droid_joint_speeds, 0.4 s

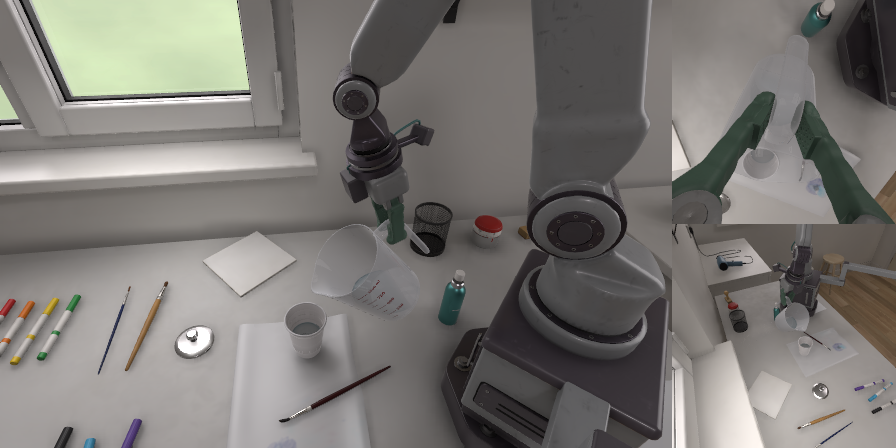R joints -13 13 137 -20 43 -29, 250 7 232, -13 -27 -95, -85 52 -3, 16. Camera 53 392 560, 49 -63 -61, -79 -61 0

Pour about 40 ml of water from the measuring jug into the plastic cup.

[-0.01, 0.00, 0.00, 0.00, 0.01, 0.01, 1.00]
